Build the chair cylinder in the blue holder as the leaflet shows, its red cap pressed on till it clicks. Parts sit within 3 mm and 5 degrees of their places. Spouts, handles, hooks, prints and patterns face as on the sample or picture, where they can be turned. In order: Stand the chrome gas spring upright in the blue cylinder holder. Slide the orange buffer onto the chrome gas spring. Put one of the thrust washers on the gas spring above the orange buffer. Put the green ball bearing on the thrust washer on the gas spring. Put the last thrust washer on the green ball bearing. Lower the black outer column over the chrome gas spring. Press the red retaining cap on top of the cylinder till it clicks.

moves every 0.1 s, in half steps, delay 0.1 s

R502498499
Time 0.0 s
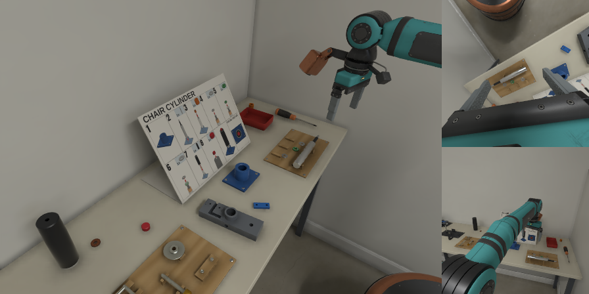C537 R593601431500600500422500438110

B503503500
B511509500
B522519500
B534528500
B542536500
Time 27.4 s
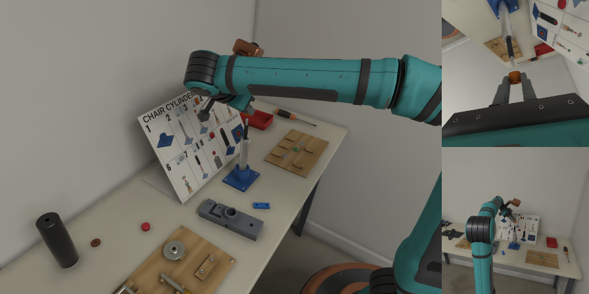C537 R523601429551568552429500570023

R504538500
R504536499
R502534499
R502534499
R502544499
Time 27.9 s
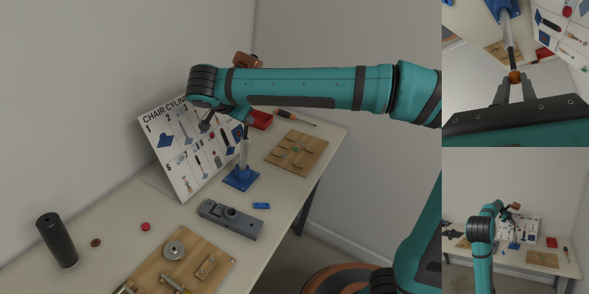C537 R523609430551568552429500570023

R502556499
R502560499
R502556499
R504540499
R504526499
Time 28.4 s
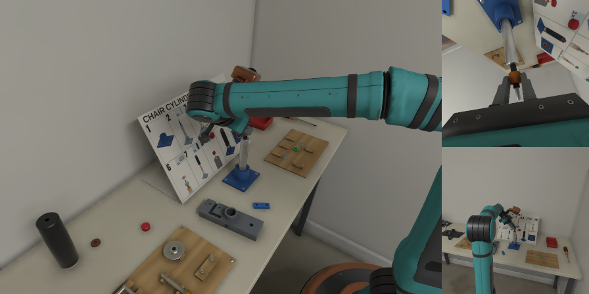C537 R523619430551568552429500570023

R503512501
hold
hold
hold
R504500499500500500513
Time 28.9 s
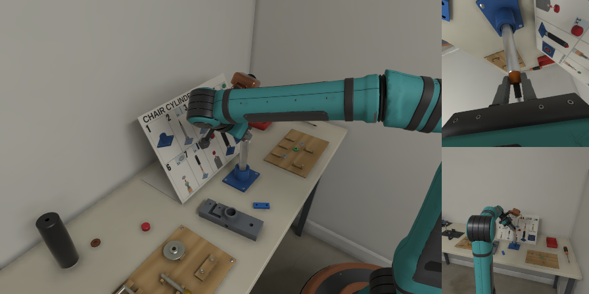C537 R523622430551568552429500570023

hold
hold
hold
R502492499
R503468501
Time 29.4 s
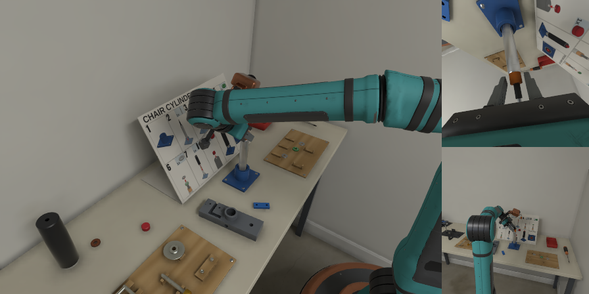C537 R523623429551568552429500570036

R503436501
R504398500
R507372502499502503500
R521376511494504507500
R540402528487504516500
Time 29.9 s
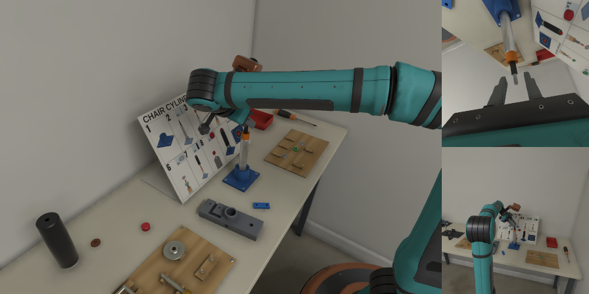C537 R523608430551568552429500570036

R564464545479506525500
R580526555473508531500
R589574561470510535500
R591598562469510537500
R592604564469510537500
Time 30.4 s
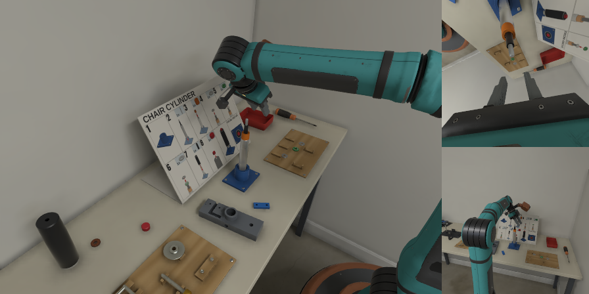C537 R535607438541583538432499574036

R591606562469510537500
R590606563469510537500
R590606563469510537500
R589604561471510536500
R586606560471510536500
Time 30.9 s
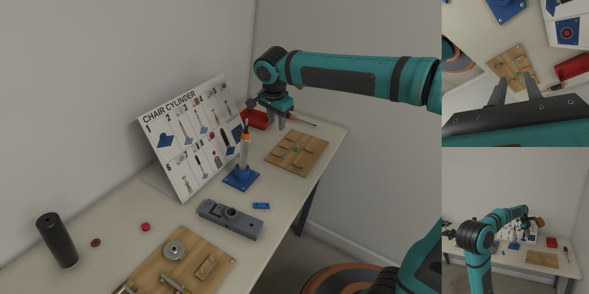C537 R552628451520597517438499578036

R575614553476508532500
R564620545478508527500
R545614530485506518500
R529600519
R514574508498502505500
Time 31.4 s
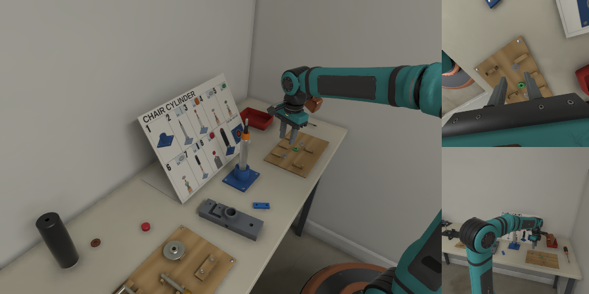C537 R565650460501600501442500581036

R507550502
R504528499
R502516499
hold
R499502498
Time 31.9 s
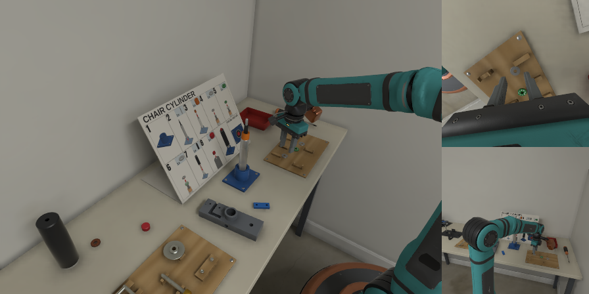C537 R567659461500600500442500582036

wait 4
R499498498
hold
hold
R499518496
R499536496
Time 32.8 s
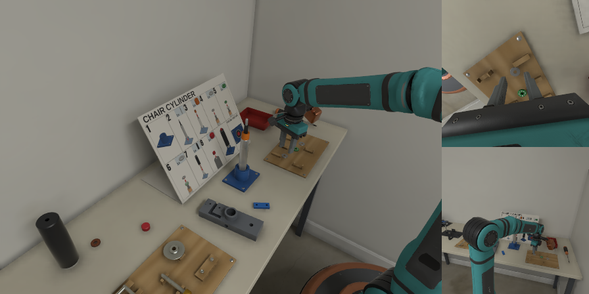C537 R566659460500600500442500582036

R499546496
R499540498
R501524497
R502514499
hold
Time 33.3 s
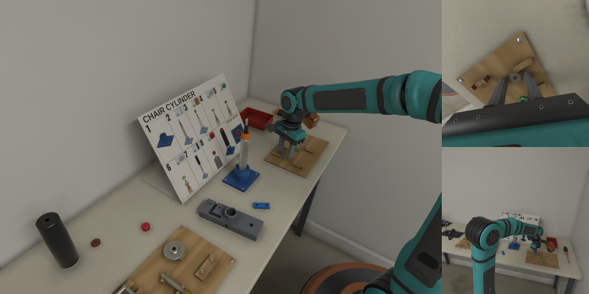C537 R566666460500600500442500582036

R502504499
hold
R499500498500500500464
hold
hold
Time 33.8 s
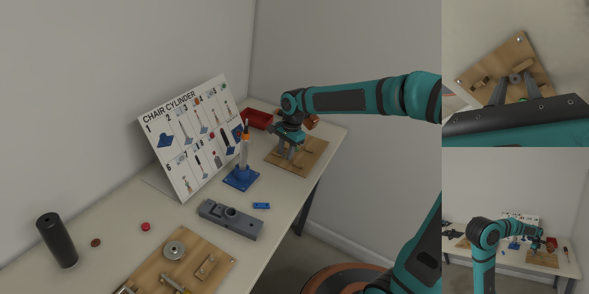C537 R566667460500600500442500582028

hold
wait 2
R501474497
R499446496
R490408491
R481384484
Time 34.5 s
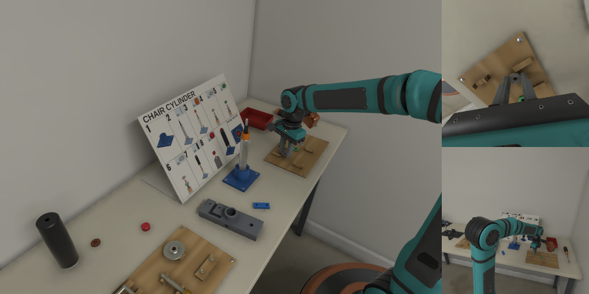C537 R566663460500600500442500582024

R464374473
R449372461
R434378450
R425386442
R419392438
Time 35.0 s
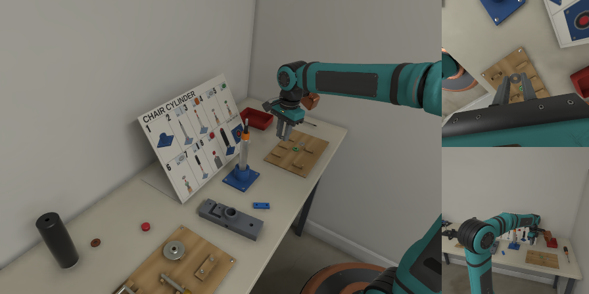C537 R557640454500600501442500582024

R417392437
R417392437
R417394437
R419394436
R419394436
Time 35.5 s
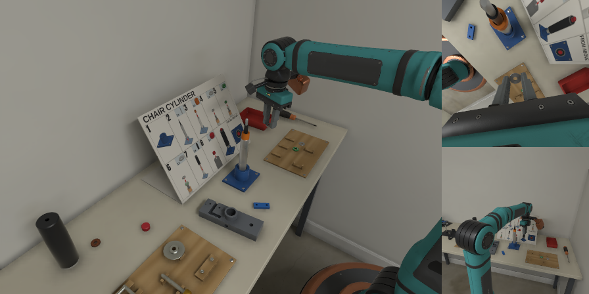C537 R541620443500600501442500582024

R419396438
R422398439
R431412447
R443428457
R464456471
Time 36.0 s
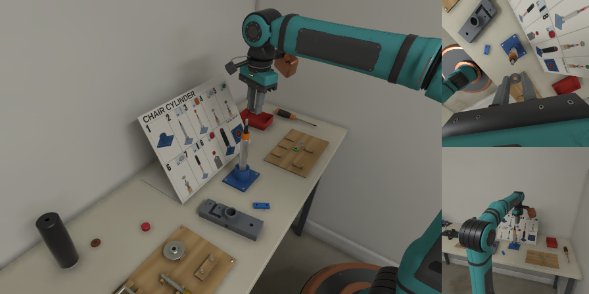C537 R526601432500600501442500582024

R479480482
R492496490
R498502494
R499502498
hold
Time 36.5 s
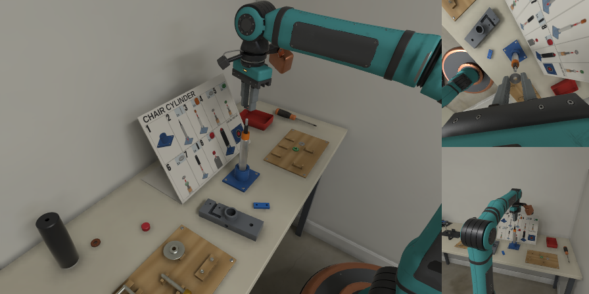C537 R522598429500600500442500582024

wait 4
R504498499
hold
hold
R504518499
R504536499
R504546499
R502544499
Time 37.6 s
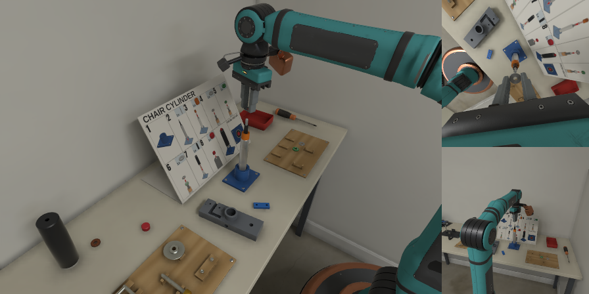C537 R522600429500600500442500582024

R502536499
R502530499
R502530499
R504532499
R502530499
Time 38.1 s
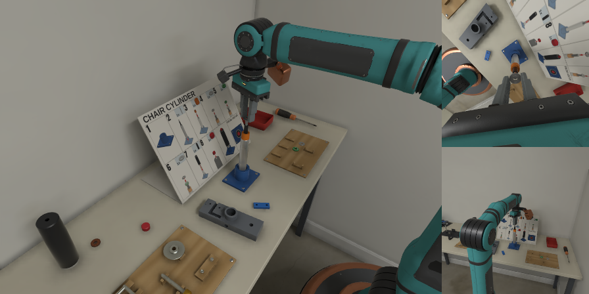C537 R522608429500600500442500582024

R502524499
hold
hold
hold
hold
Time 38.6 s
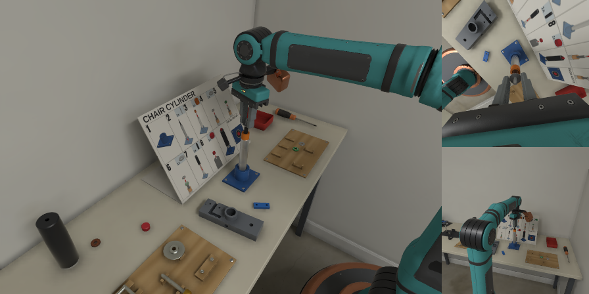C537 R522613429500600500442500582024

R502498499500500500511
hold
hold
hold
R501494497
R501472497
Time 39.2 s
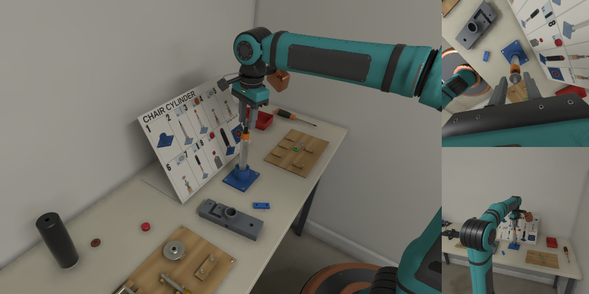C537 R523613429500600500442500582035

R504446500
R519422512
R537420525
R560462542
R579516556
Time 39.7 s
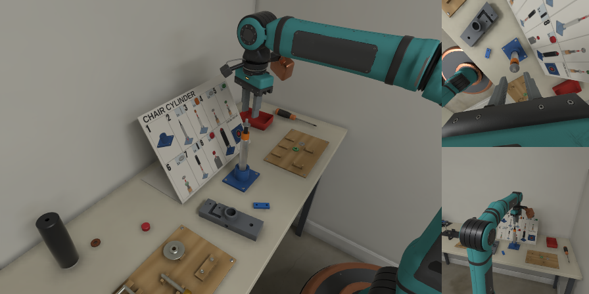C537 R525602431500600500442500582035

R588564563
R591586566
R591594566
R593596566
R593596566
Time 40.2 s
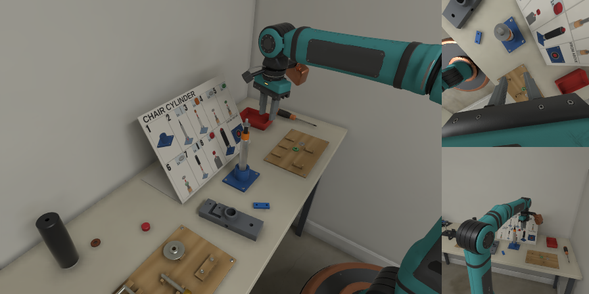C537 R541614443500600499442500582035

R593596566
R593596566
R593596566
R593596566
R590596565
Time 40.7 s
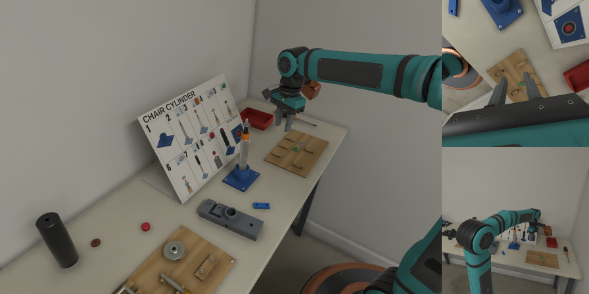C537 R559633456500600499442500582035

R590596565
R588594563
R579584556
R564570545
R541552530
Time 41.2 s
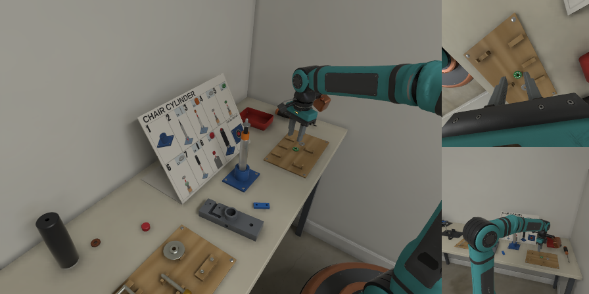C537 R575651468499600499442500582035

R523536515
R510522505
R504512500
hold
hold
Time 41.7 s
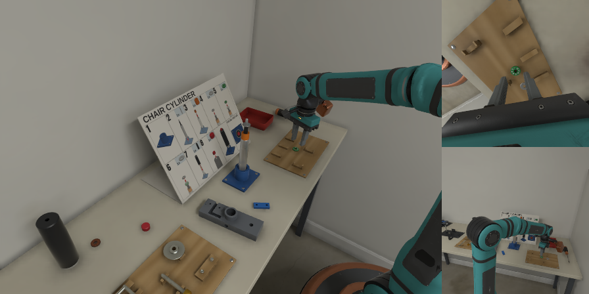C537 R580658471500600500442500582035

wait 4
R499498496
hold
hold
R499496498
hold
hold
R499520498
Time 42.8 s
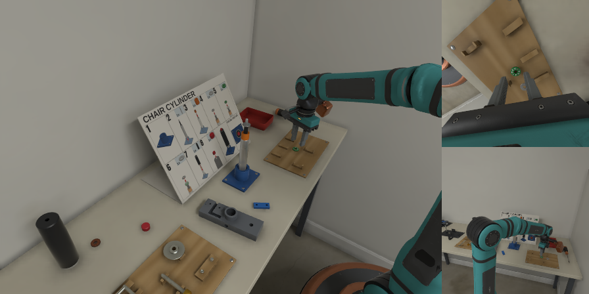C537 R579658471500600500442500582035

R499540498
R499550498
R499544498
R499528498
R499516498
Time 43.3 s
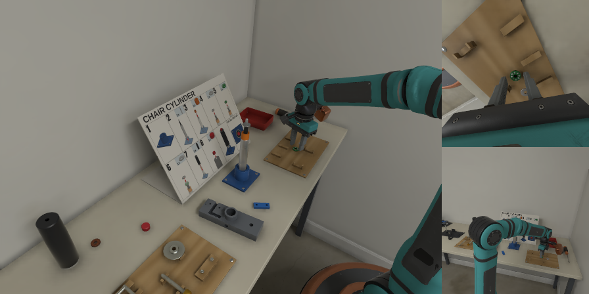C537 R579664471500600500442500582035

hold
hold
hold
R502498499500500500465
hold
